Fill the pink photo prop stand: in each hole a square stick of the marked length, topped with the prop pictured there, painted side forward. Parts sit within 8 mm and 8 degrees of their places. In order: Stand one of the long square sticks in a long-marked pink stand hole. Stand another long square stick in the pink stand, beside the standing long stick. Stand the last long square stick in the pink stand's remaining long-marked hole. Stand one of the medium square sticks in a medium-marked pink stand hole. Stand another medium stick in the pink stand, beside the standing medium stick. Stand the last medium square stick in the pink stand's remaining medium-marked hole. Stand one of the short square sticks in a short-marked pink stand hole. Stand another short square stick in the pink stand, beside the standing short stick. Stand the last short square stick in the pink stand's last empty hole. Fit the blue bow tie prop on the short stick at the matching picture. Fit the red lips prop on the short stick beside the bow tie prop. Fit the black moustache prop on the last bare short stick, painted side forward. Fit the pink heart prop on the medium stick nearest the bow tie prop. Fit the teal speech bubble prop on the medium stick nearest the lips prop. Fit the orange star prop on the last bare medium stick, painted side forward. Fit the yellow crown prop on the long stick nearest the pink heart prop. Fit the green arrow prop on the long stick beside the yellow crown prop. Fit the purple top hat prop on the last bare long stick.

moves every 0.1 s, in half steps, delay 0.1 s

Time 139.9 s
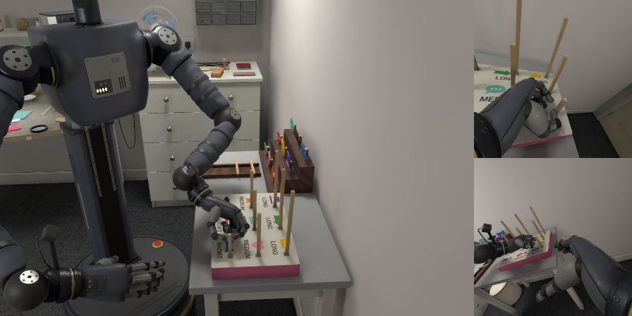C528 R442648408530546584595492471096t515488623i521606624m504606625r487607622l472604602e347605421 L493659441511558420401497485007t517469606i518437607m506456573r490459563l478461557e490620549

L486472553520502502500t498513501i498487500r500500502l501500502
L483472558526502502500t498510501
L479470564530502503500t499504500r500501501
L478468568532502503500e521482514
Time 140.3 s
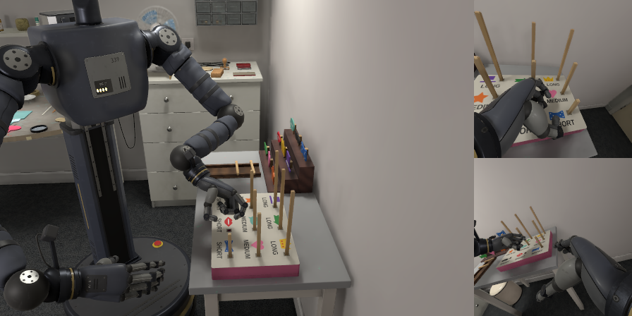C528 R442648408530546584595492471096t515488623i521606624m504606625r487607622l472604602e347605421 L490653455509571430401498485027t516482607i516424608m506456574r490459565l479461559e492620557

L480468568532502503500e521480508
L483472560530502503500e516484505
L486478547526502502500e510488501
L491486531518500500500e506492498
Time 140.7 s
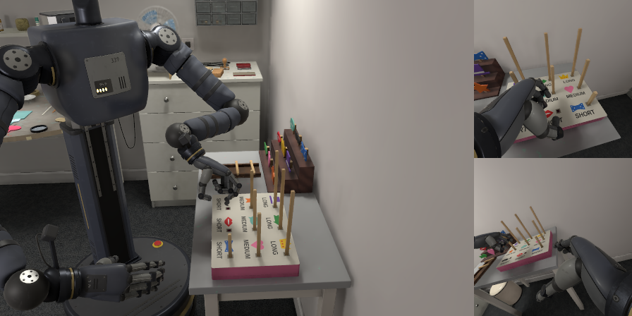C528 R442648408530546584595492471096t515488623i521606624m504606625r487607622l472604602e347605421 L486647469506585447401499487028t516483607i516423608m506456574r490460566l479461560e497616560

L494492519510500501500
L497496508
hold
hold
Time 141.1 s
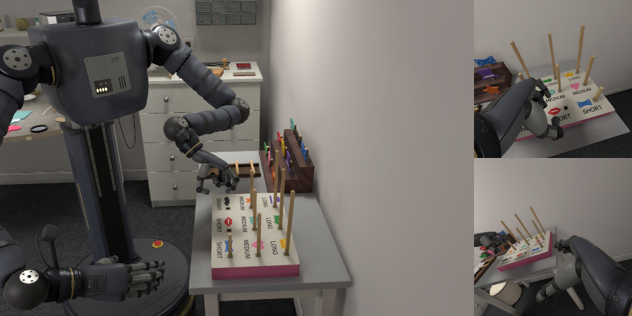C528 R442648408530546584595492471096t515488623i521606624m504606625r487607622l472604602e347605421 L484645473506588453401499487028t516483607i516423608m506456574r490460566l479461560e497615560

hold
Lt501501501i500499502
Lt502505508i499493510
Lt503514515i498482516
Lt499523515i499478514
Lt500523508i501483506
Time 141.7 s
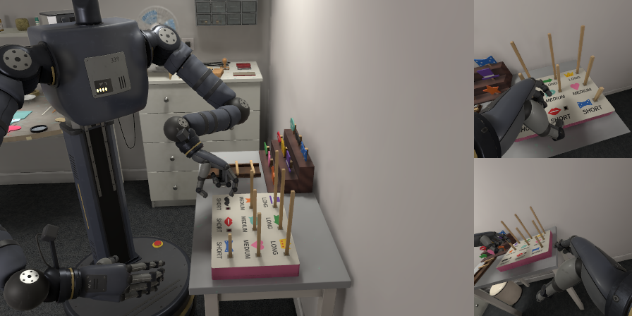C528 R442648408530546584595492471096t515488623i521606624m504606625r487607622l472604602e347605421 L484645473506588453401499487051t518497622i514404624m506456574r490460566l479461560e497615560

Lt499515501i501490499
Lt498507499i501496499
hold
hold
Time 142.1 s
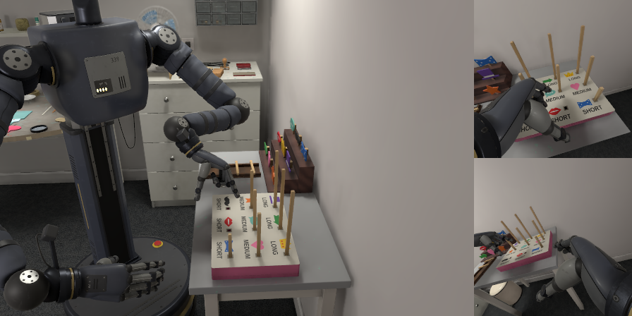C528 R442648408530546584595492471096t515488623i521606624m504606625r487607622l472604602e347605421 L484645473506588453401499487070t516512623i515397625m506456574r490460566l479461560e497615560

hold
hold
L501502512504500500500t500487502i500508502
L504504526510500501500t500483502i500511502
L508506544516500503500i500512501
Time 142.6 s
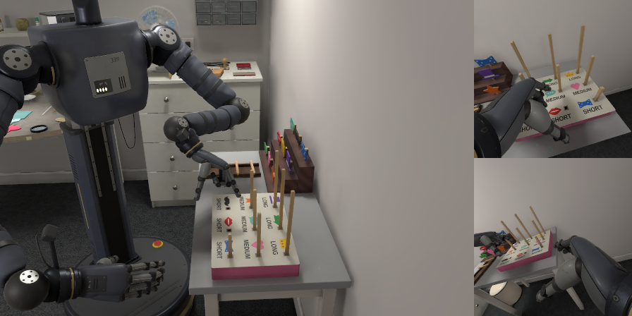C528 R442648408530546584595492471096t515488623i521606624m504606625r487607622l472604602e347605421 L485646475506589455401500487063t515506624i515399625m506456574r490460566l479461560e498615561

L509510559522502502500t500490500i500511500
L510512567524502502500t500491499i500510499
L510512569526502502500t500490500i500511500e515484537
L512512571526502504500t500489500i500512500e517480535
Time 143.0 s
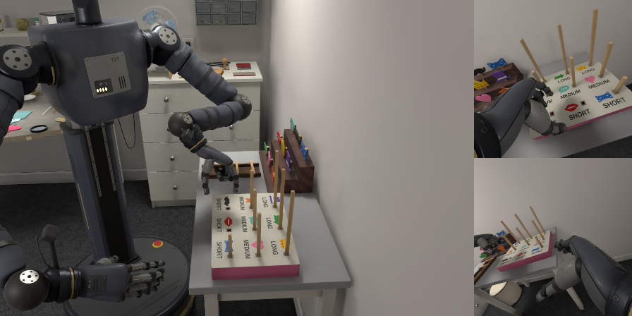C528 R442648408530546584595492471096t515488623i521606624m504606625r487607622l472604602e347605421 L486648486504595468401500487043t515492625i515412625m506456574r490460566l479461560e500613567

L512512571526500504500t500490500i500512500e513482537
L512512571526500502500t500491500i500512500e513480535
L510514569526502502500t500491500i500512500e522464528
L510514571526502504500t500490500i500512500e530452524
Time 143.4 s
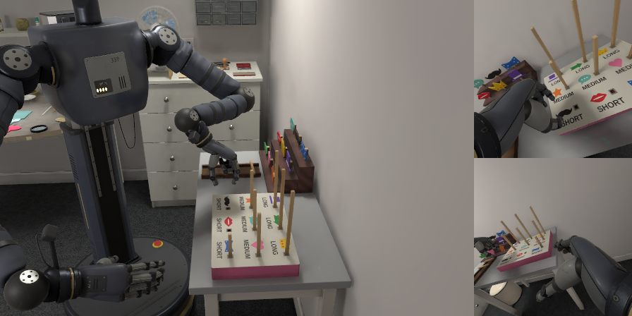C528 R442648408530546584595492471096t515488623i521606624m504606625r487607622l472604602e347605421 L489651503502599487401500488023t515480625i515427625m506456574r490460566l479461560e503609575

L512512569526500504500t500489500i500505500e528452522
L512514569526500502500t500495500i500506500e520458522
L512514569526502502500t500495500e514464523
L510514571526502504500t500497499i500504499e512466525
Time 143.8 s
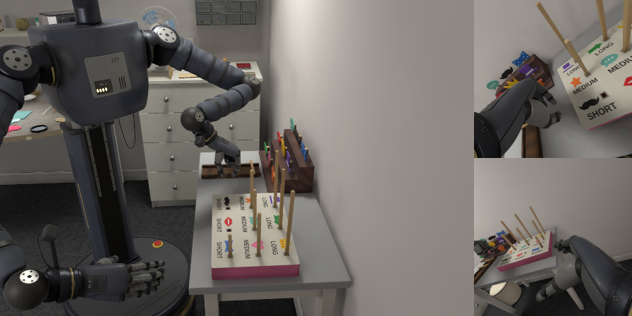C528 R442648408530546584595492471096t515488623i521606624m504606625r487607622l472604602e347605421 L491654521500600509401501489006t515469625i515438626m506456574r490460566l479461560e509597582

L510514571526502504500t500491498i501508498m500500497r500500498l500500498e508472525
L512514569526502502500t500499500i500501500m499500500r500500501l500501500e504476526
L512514569528502502500i500498501m500500501r500500501e502482526
L512514569526500504500l500500501e500482526
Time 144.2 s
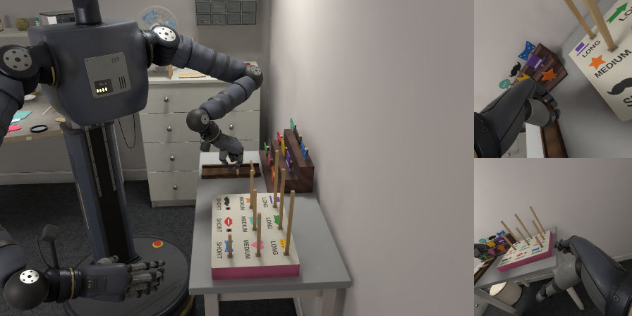C528 R442648408530546584595492471096t515488623i521606624m504606625r487607622l472604602e347605421 L493657536498596527400501491000t515463624i516444625m506456573r490460565l479461559e510592587

L510514569526500504500e500484526
L512514571526502502500e498484524
L512516569526502502500e498486524
L509522559522500502500
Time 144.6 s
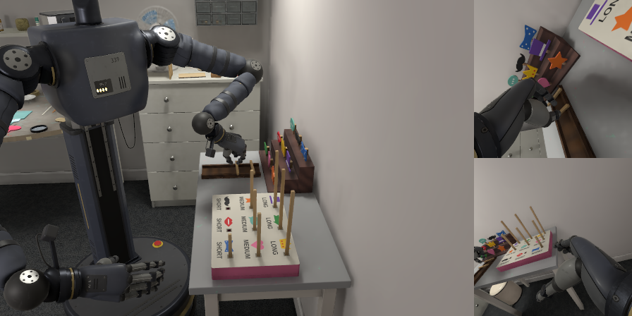C528 R442648408530546584595492471096t515488623i521606624m504606625r487607622l472604602e347605421 L496660552497589546400500492003t515466625i516440626m507456575r490460566l478461560e510589593

L506528548516500503500
L504528528510502501500
L501524510
L500516502
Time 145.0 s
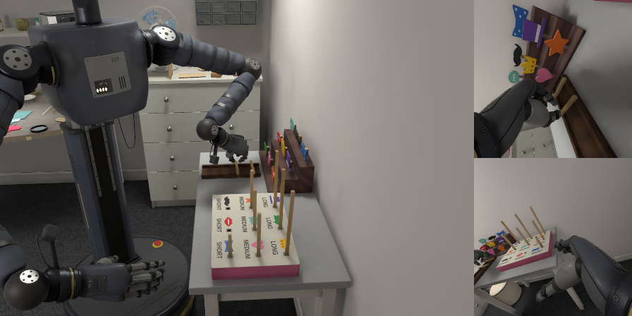C528 R442648408530546584595492471096t515488623i521606624m504606625r487607622l472604602e347605421 L498666563496582557400500493003t515466625i516440626m507456575r490460566l478461560e509589596

hold
hold
hold
hold
L500506498
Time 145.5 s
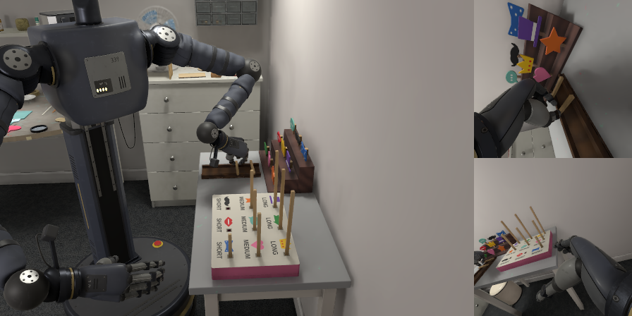C528 R442648408530546584595492471096t515488623i521606624m504606625r487607622l472604602e347605421 L498667563496582557400500493003t515466625i516440626m507456575r490460566l478461560e509589596

L500512498
L500518498
L500522498502500500500
L500520500
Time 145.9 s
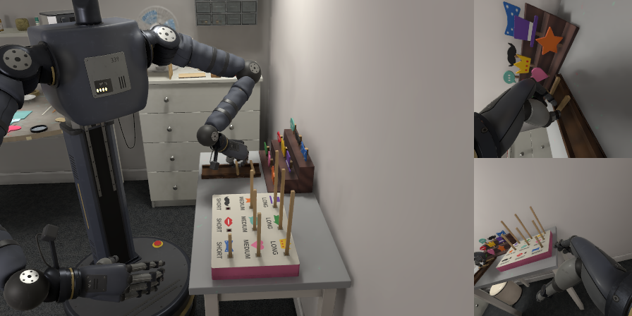C528 R442648408530546584595492471096t515488623i521606624m504606625r487607622l472604602e347605421 L498671563496582557400500493003t515466625i516440626m507456575r490460566l478461560e509592594

L500516500
hold
hold
Lt500494500i500505500
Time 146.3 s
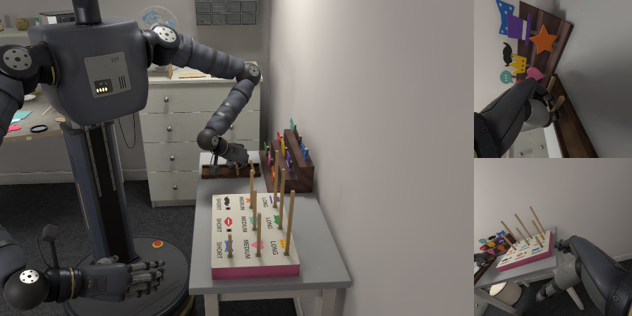C528 R442648408530546584595492471096t515488623i521606624m504606625r487607622l472604602e347605421 L498673563496582558400500493003t515466625i516440626m507456575r490460566l478461560e508593593

Li500506500
Lt500494500i501506500
Lt500496498i501504498
Lt501492497i502508497m500500498r500500498l501500499
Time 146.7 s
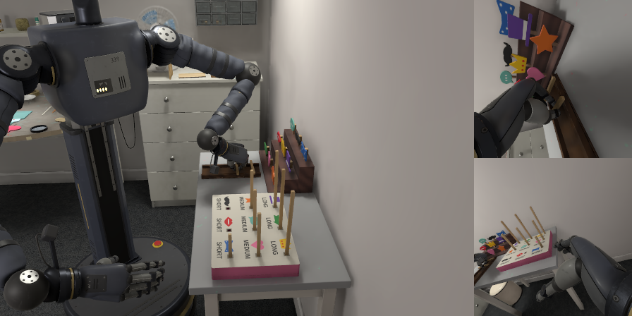C528 R442648408530546584595492471096t515488623i521606624m504606625r487607622l472604602e347605421 L498673562496582558400500493000t515463625i516443627m507456575r490460566l478461560e508593593

Lt501488495i502512495m500500497r500500497l501500497
Lt502487495i502513495m500500497
Lt501488496m500500497r500500497l501500497
Lm500500497r500500497l501500497
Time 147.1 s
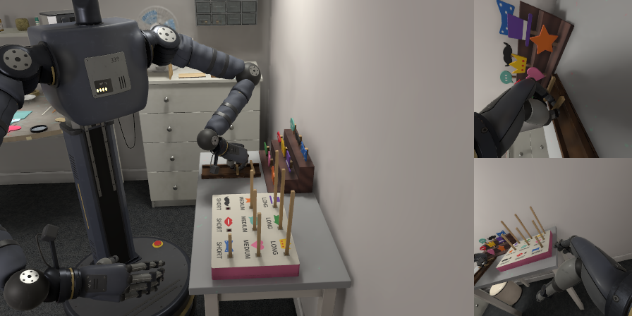C528 R442648408530546584595492471096t515488623i521606624m504606625r487607622l472604602e347605421 L498673563496582558400500493000t515462624i517444626m507456572r490460563l479461557e508593593

Lm500500497r500500497
hold
L500498500t502488496m500500497r500500497l500500498
L500490500
L500476496498500500500
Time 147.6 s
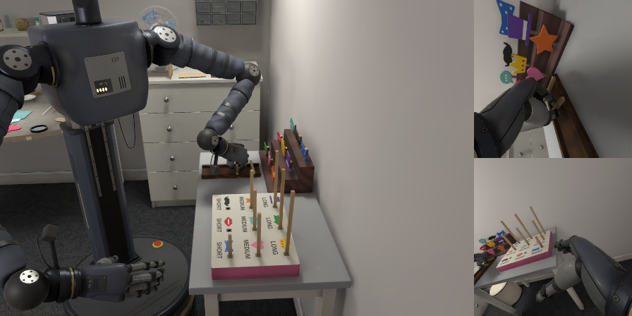C528 R442648408530546584595492471096t515488623i521606624m504606625r487607622l472604602e347605421 L498673563496582558400500493000t515463624i517444626m507456568r490460560l479461554e508593593

L499462484492500499500m500500497r500499498l500499499
L497454470484500499500e508476503
L496460452476500498500
L495470436470498499500m500499498r499499499l500499499
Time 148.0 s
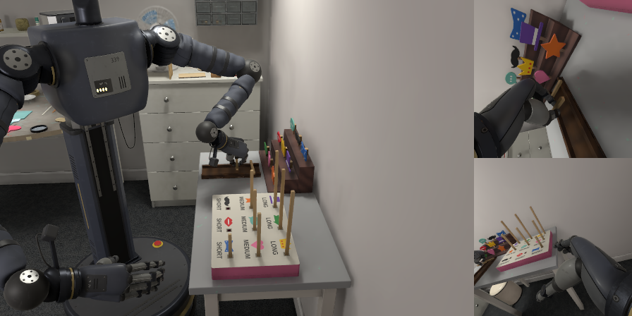C528 R442648408530546584595492471096t515488623i521606624m504606625r487607622l472604602e347605421 L497666559496585552400500493000t515463624i517444626m507456565r491460557l479460552e510589595

L494476426466498497500
L494476424464500497500
L494474424462500497500t503488496r500498499l500499499
L491474422462500497500
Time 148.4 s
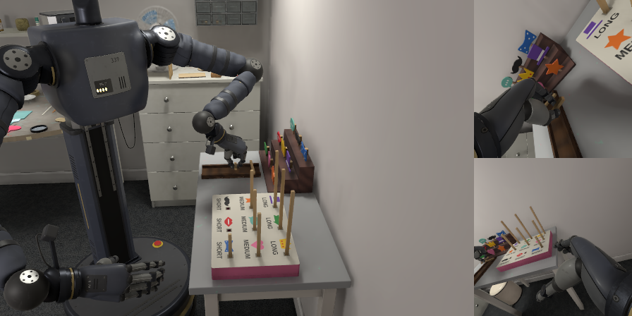C528 R442648408530546584595492471096t515488623i521606624m504606625r487607622l472604602e347605421 L496660543498596529400500492000t515463624i517444626m507455563r490459557l478459551e511588592

L489474419464500497500
L487472417464500497500e505506467
L483470415464500497500e505508461
L482470411462500497500e503514460
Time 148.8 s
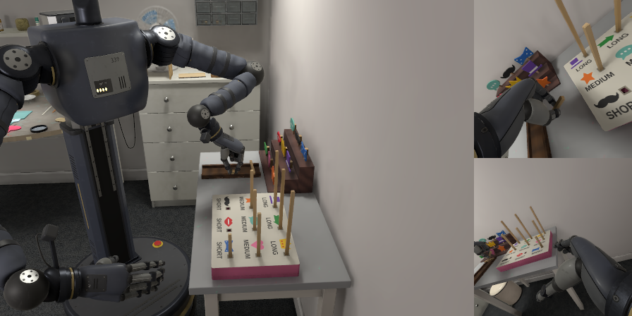C528 R442648408530546584595492471096t515488623i521606624m504606625r487607622l472604602e347604421 L494654524500600501400500492000t516463624i517444626m507455563r490457556l478458551e511590587

L483472413462500499500e499518462
L485474415464498499500e499518462
L489480419464498497500e497518464
L494488424462500497500e494518472
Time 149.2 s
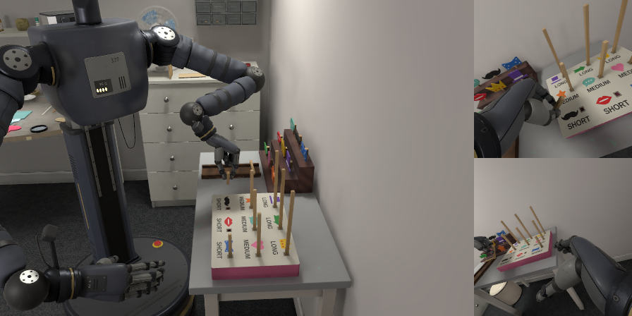C528 R442648408530546584595492471096t515488623i521606624m504606625r487607622l472604602e347605421 L490647501502595470400499491000t516463624i517444626m507455563r490457556l478458551e511594576

L496494430462500497500e493520483
L500498434462500497500e489522487
L503502436462500497500e489522487
L505506437464500497500e489522487
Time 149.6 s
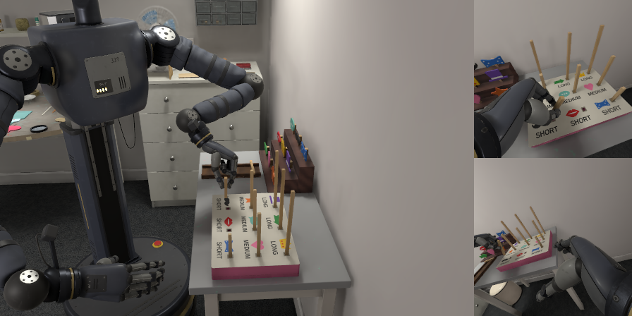C528 R442648408530546584595492471096t515488623i521606624m504606625r487607622l472604602e347605421 L490646486504585447400499491000t516463624i517444626m507455563r490457556l478458551e510598573

L505508439464500497500e483530491
L505508441464500497500e474544498
L506514453470500499500e468548505
L505518463476498498500e468546505
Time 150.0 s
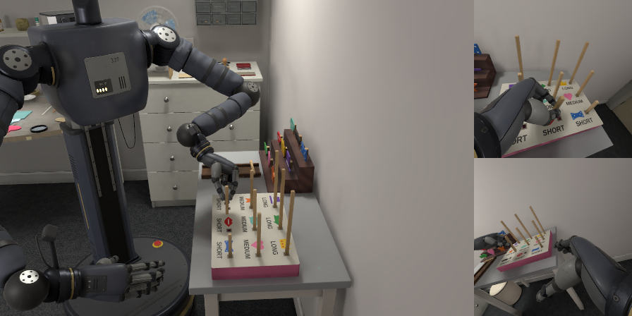C528 R442648408530546584595492471096t515488623i521606624m504606625r487607622l472604602e347605421 L491647470505565424400498492000t516463624i517444626m507455563r490457556l478458551e504607571

L504522480486498497500e472536506
L501524492494500499500e481524508
L500516498
hold
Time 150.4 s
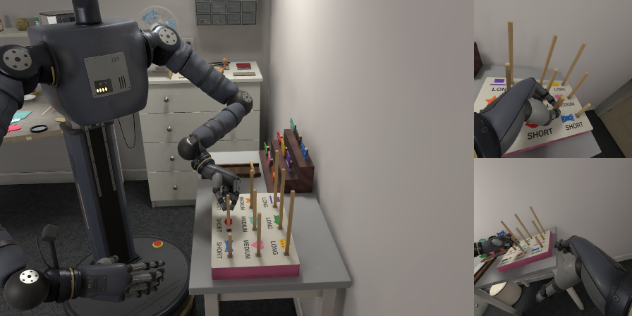C528 R442648408530546584595492471096t515488623i521606624m504606625r487607622l472604602e347605421 L492651466506558419400499491000t516463624i517444626m507455563r490457556l478458551e500613572

hold
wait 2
L502506500
L502512498502500500500e488514503
L500518498e482520505
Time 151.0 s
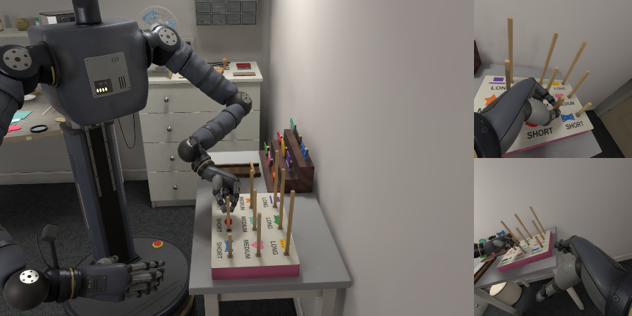C528 R442648408530546584595492471096t515488623i521606624m504606625r487607622l472604602e347605421 L492652466507558419400499491000t516463624i517444626m507455563r490457556l478458551e500613572

L500520500e484516505
L502514502e492508505
L500504500
hold
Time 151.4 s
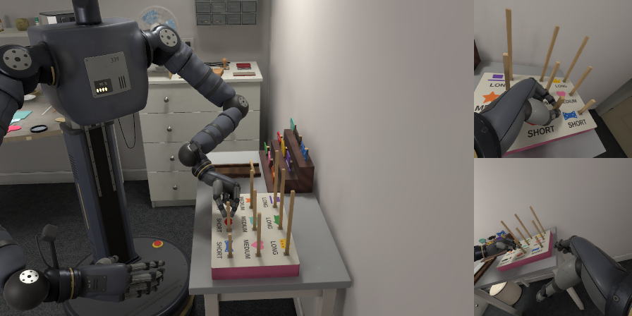C528 R442648408530546584595492471096t515488623i521606624m504606625r487607622l472604602e347605421 L492655465506559419400499491000t516463624i517444626m507455563r490457556l478458551e497617573

hold
hold
L500510500
L500522500500498502500e484516505
L500528502e479520508
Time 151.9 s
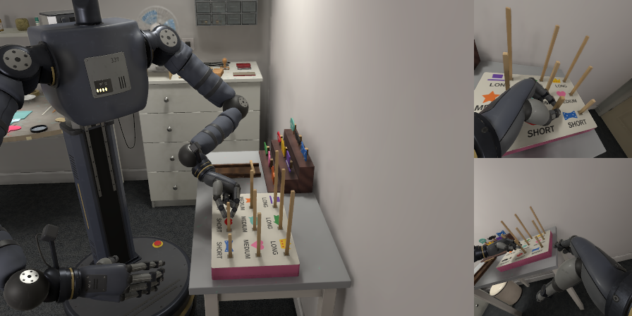C528 R442648408530546584595492471096t515488623i521606624m504606625r487607622l472604602e347605421 L492657465507559419400499491000t516463624i517444626m507455563r490457556l478458551e495618573

L500524502e483516507
L500514500e490510503
hold
hold
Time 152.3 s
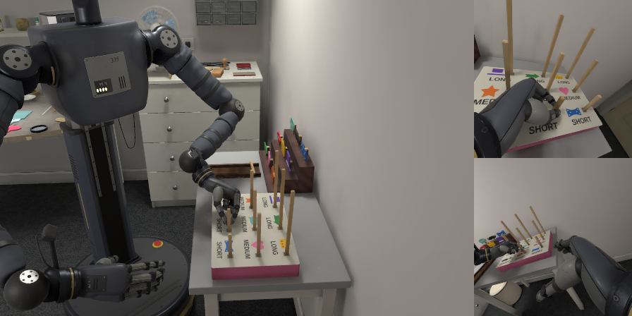C528 R442648408530546584595492471096t515488623i521606624m504606625r487607622l472604602e347605421 L492661465507559419400498490000t516463624i517444626m507455563r490457556l478458551e493620574

hold
Lt501494498i501506498
Lt501500500i500501500
Lt500502500i500499500
Lt500503500i500497500
Lt500503500i500496500
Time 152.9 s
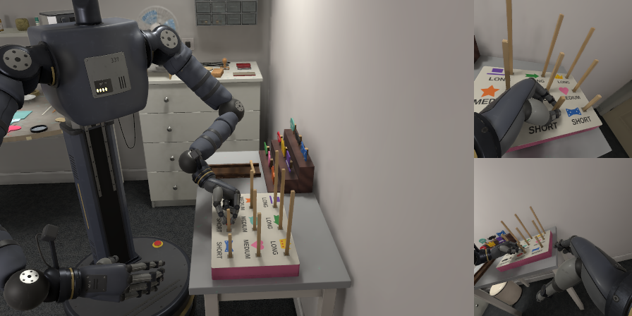C528 R442648408530546584595492471096t515488623i521606624m504606625r487607622l472604602e347605421 L492661465507559419400498490001t516465625i517443626m507455563r490457556l478458551e493620574

Lt500503500
Li499498500m500500502r500501502l500501501
Lm500501507r500502506l501502505
Lt499500500m500501505r500501505l500502504
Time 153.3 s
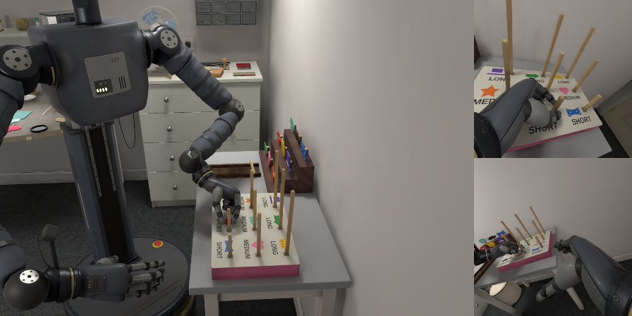C528 R442648408530546584595492471096t515488623i521606624m504606625r487607622l472604602e347605421 L492661465507559419400498490006t516468625i516439626m507455564r490458557l478459551e493620574

Lm500503505r500501503l501501506
L501496506m500501504r500500502
L499490514m500501504r500500502l501501504e497502516
L497482530502500502500r500500502l500500502e493502533
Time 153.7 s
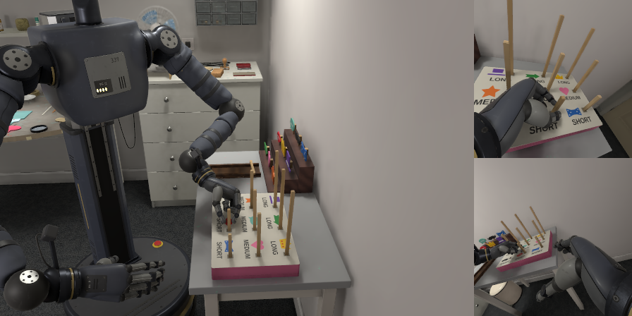C528 R442648408530546584595492471096t515488623i521606624m504606625r487607622l472604602e347605421 L492661466507559419400498490004t515468625i516439626m507458571r490459562l479461558e493620575

L494472547506500501500m499500502r500500502e500494544
L495470559514500501500t500498500i500501500m499499502r500501503l500500501
L493476565524500502500r500500502
L492480571532500501500m500499501r500500502
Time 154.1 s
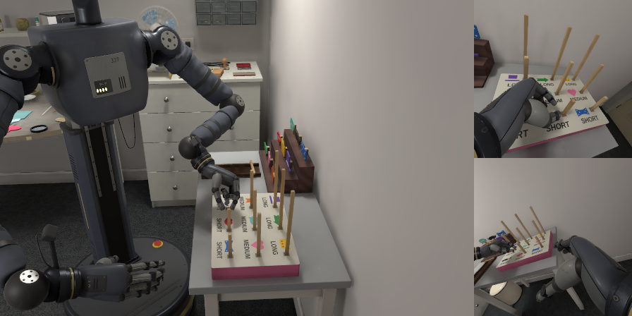C528 R442648409530546584595492471096t515488623i521606624m504606625r487607622l472604602e347605421 L491655477506565424401498490004t515467625i516439626m506457574r490460565l479461560e493619583

L492482575536502503500r500500501
L494484577536502503500e522464526
L501488578538502503500
L509496578538502503500
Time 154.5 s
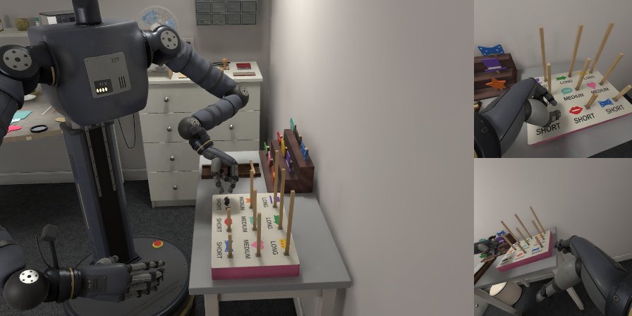C528 R442648408530546584595492471096t515488623i521606624m504606625r487607622l472604602e347605421 L489652495504583444400499491003t515466625i516440626m506456574r490460566l479461560e497612590

L517502577538500503500
L526508576538500503500
L534514573538500503500e516458529
L538518573538502503500e514458527
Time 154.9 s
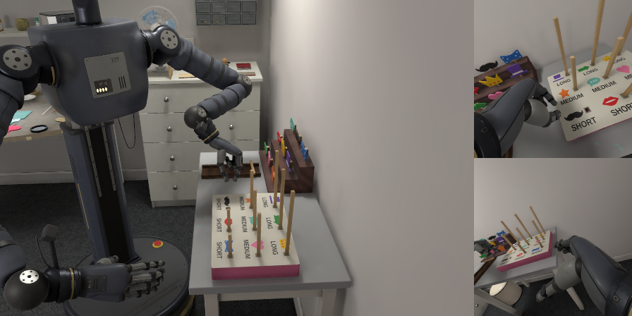C528 R442648408530546584595492471096t515488623i521606624m504606625r487607622l472604602e347605421 L495654515502596474400499491003t515466625i516440626m506456574r490460566l479461560e502602598

L540522573538502503500e510462527
L540520573538500503500
L536518571538500503500
L532516570538500503500
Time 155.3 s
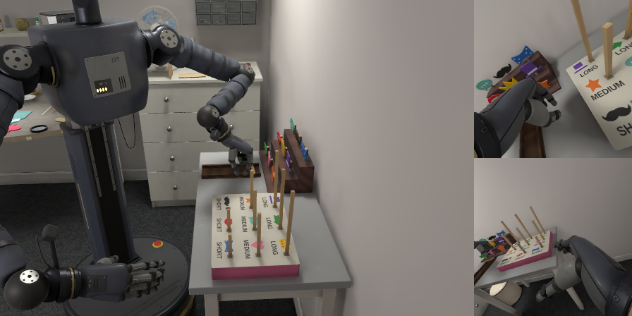C528 R442648408530546584595492471096t515488623i521606624m504606625r487607622l472604602e347605421 L503659532499600502400500491003t515466625i516440626m506456574r490460566l479461560e503594604

L528514568538502503500
L524510566538502503500
L520508565538500503500
L520508565536500501500
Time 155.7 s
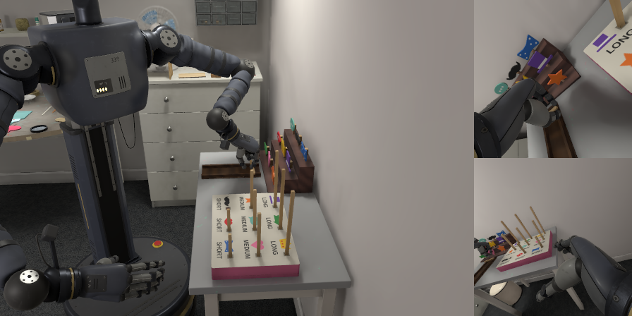C528 R442648408530546584595492471096t515488623i521606624m504606625r487607622l472604602e347605421 L508661546497596528400500492003t515466625i516440626m506456574r490460566l479461560e503592606

L517506563536502501500
L513510557534502503500
L510518547528500502500
L507524532518500500500
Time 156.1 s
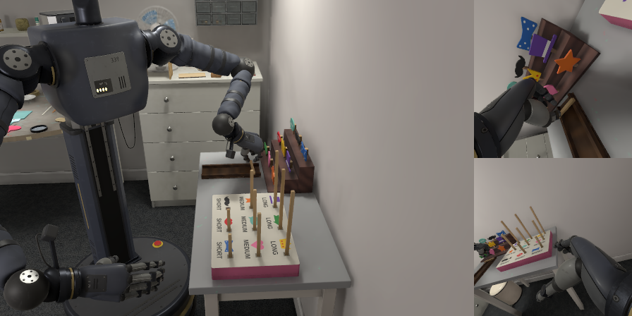C528 R442648408530546584595492471096t515488623i521606624m504606625r487607622l472604602e347605421 L512663561496584554400500493003t515466625i516440626m506456574r490460566l479461560e503591607

L505526514510500499500e503506492
L501520506504500500500
L500508500
hold
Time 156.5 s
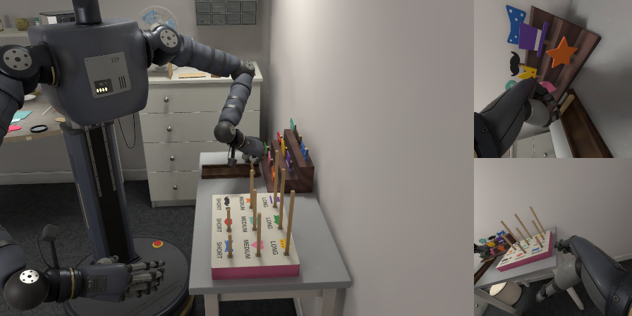C528 R442648408530546584595492471096t515488623i521606624m504606625r487607622l472604602e347605421 L512667564496582557400500493003t515466625i516440626m506456574r490460566l479461560e503592605

hold
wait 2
L500506500
L502514500500498500500
L502520500500496502500
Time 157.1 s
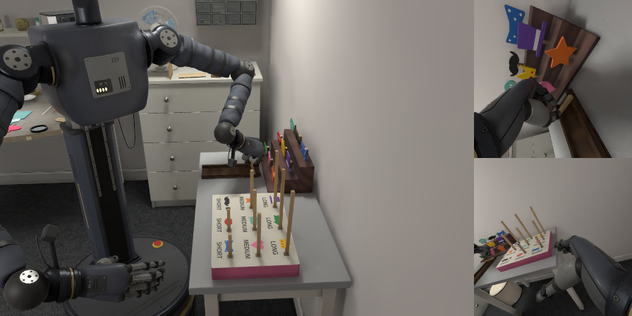C528 R442648408530546584595492471096t515488623i521606624m504606625r487607622l472604602e347605421 L512668563496582557400500493003t515466625i516440626m506456574r490460566l479461560e503593605

L502522500
L500520500500498500500
L500516500
hold
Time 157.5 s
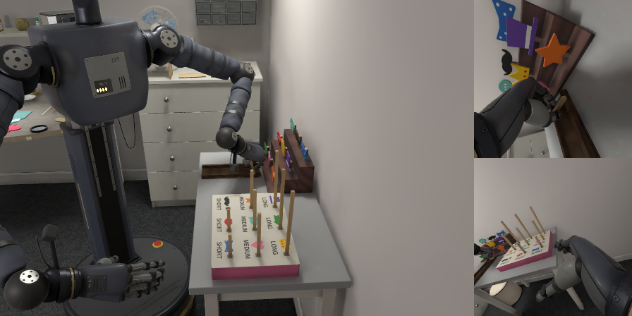C528 R442648408530546584595492471096t515488623i521606624m504606625r487607622l472604602e347605421 L513673563494582557400500490003t515466625i516440626m506456574r490460566l479461560e503595604

hold
Lt500495500i500505500
Lt500494500i500506500
Lt500494500i501506500
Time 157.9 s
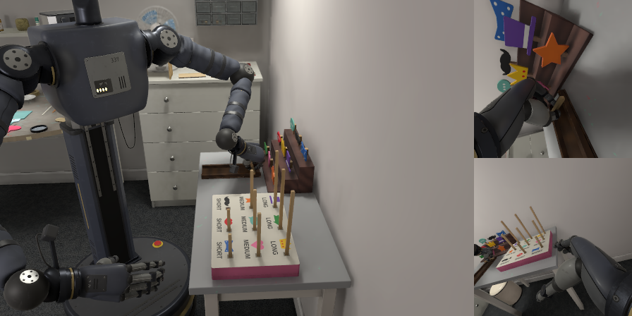C528 R442648408530546584595492471096t515488623i521606624m504606625r487607622l472604602e347605421 L513673563494582557400500490000t515464625i516442626m506456574r490460566l479461560e503595604

Lt501497499i501504499
Lt501493497i501508497m500500498r500500498l500500498
Lt501489495i502512495m500500497r500500497l501500497
Lt501487495i502512495m500500497
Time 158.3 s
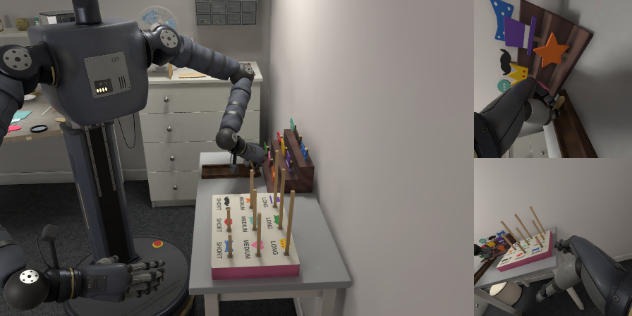C528 R442648408530546584595492471096t515488623i521606624m504606625r487607622l472604602e347605421 L513673563494582557400500490000t515463625i516444626m506456573r490460565l479461559e503595604

Li502512496m500500497r500500497l501499497
Li502512496m500500497r500500497
Lm500500497l500500498
Lm500500497r500500497l500500498
